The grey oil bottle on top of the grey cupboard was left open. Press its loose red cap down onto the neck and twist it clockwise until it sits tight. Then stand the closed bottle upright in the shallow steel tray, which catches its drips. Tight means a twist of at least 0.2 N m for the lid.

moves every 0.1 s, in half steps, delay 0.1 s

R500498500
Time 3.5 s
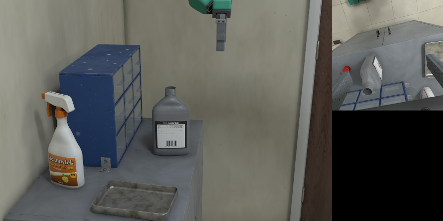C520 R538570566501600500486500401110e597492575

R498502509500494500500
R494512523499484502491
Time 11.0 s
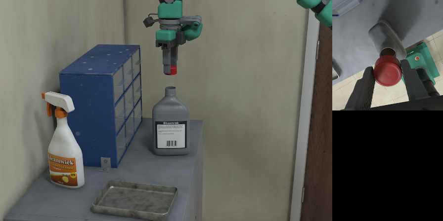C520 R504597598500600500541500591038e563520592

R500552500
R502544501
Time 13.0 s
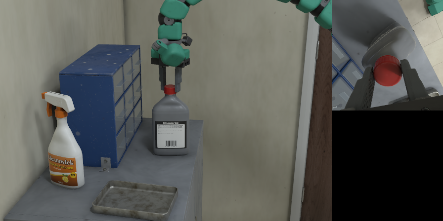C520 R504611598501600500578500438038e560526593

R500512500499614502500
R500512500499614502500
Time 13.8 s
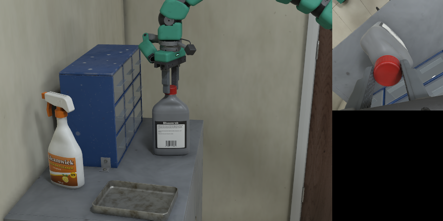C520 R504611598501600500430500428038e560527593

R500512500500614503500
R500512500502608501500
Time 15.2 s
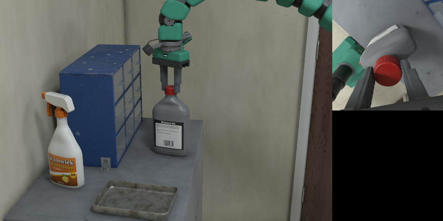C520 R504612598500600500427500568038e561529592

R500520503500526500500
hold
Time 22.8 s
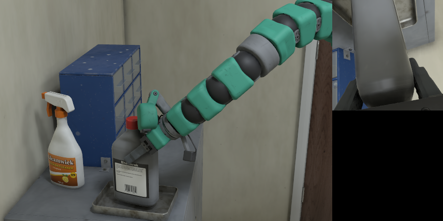C520 R479632519431567529461500408057e569552521

hold
R503494500
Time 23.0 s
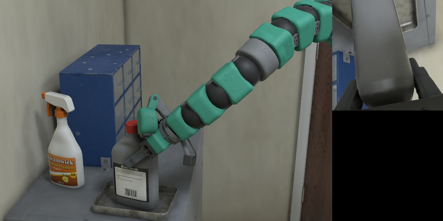C520 R479632519431567529461500408057e569553521

hold
hold
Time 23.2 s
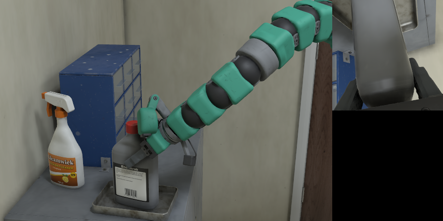C520 R479632519431567529461500408057e569553521

R502498501500500500523
hold
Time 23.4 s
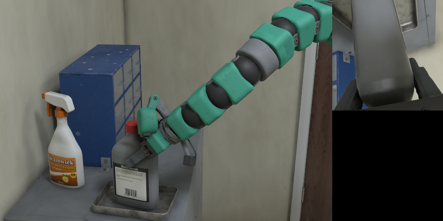C520 R479632519431567529461500408057e569553521

hold
hold
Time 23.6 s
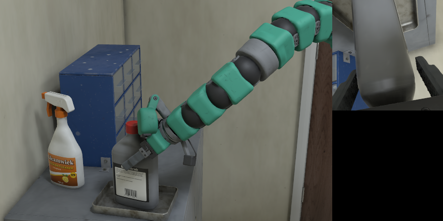C520 R479632519431567529461500408080e569553521

R508492496
R518482491
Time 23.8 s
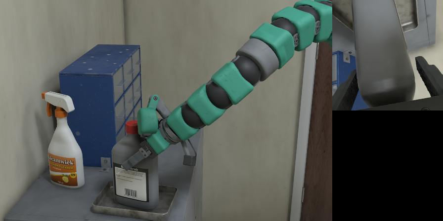C520 R479632519431567529461500408080e569552521

R536464485500500500510
R555446478
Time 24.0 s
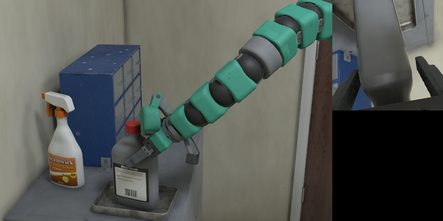C520 R482629518431566529461499408090e573549520

R569436474501500498507
R574430471
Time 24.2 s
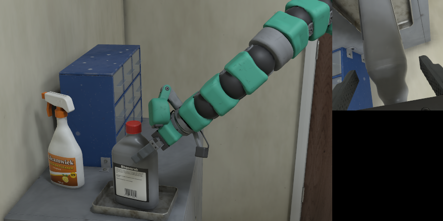C520 R489622515431566528462499408097e580543517

R563440474
R545458483
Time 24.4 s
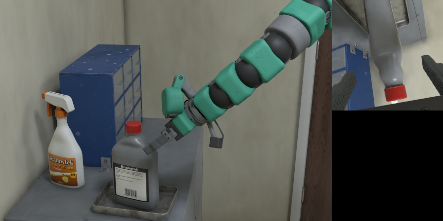C520 R496615512431566528462499408097e586537515

R526478491
R511492496
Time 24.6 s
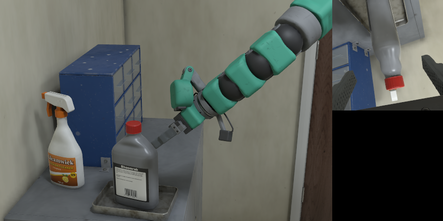C520 R499612511431566529462500408097e589534515

R504498498500502500503
hold
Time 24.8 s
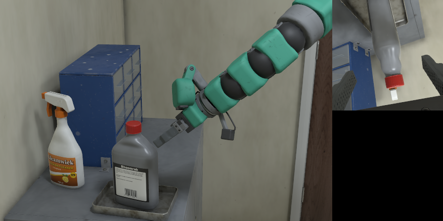C520 R499612511431566529461500408097e589534514

hold
hold
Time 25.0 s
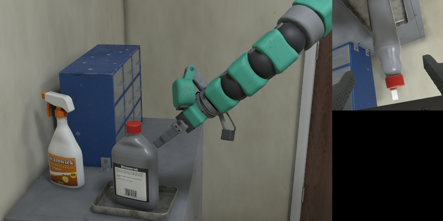C520 R500612511431566529461500408100e590534514

hold
hold
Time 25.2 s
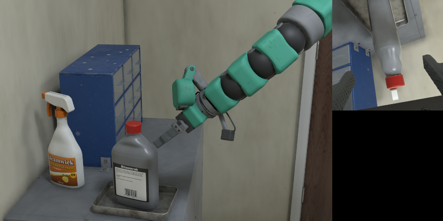C520 R500613511431566529461500408100e589534514

hold
hold
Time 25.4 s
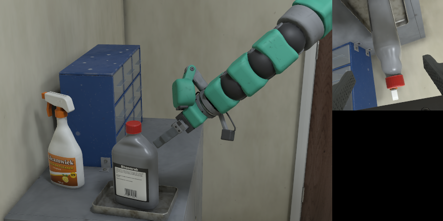C520 R500613511431566529461500408100e590534514

hold
hold
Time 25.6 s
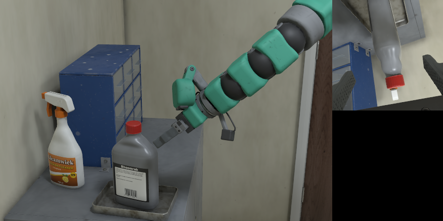C520 R500613511431566529461500408100e589534514

hold
hold
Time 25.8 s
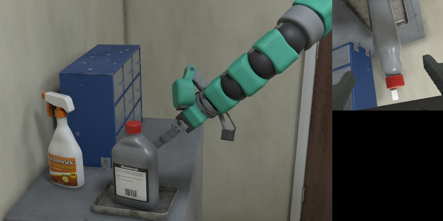C520 R500613511431566529461500408100e589534514

done
